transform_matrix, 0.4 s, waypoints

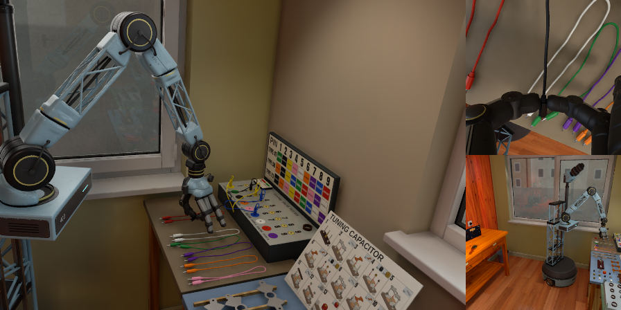R 551 270 837, 5 -5 -100, 78 -62 7, 6, tips 0 -16 156, 30 108 170, 0 14 158, -30 95 176. Base. Camera 609 -1118 1631, 4 93 -35, 100 -2 8
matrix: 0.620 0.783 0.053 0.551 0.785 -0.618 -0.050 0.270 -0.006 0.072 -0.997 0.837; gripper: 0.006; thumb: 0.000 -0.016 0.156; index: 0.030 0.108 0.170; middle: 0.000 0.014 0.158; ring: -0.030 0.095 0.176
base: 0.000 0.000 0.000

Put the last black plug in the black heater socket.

matrix: 0.784 0.575 0.236 0.565 0.557 -0.818 0.143 0.298 0.276 0.019 -0.961 0.873; gripper: 0.000; thumb: 0.000 -0.005 0.151; index: 0.030 0.109 0.170; middle: 0.000 -0.004 0.148
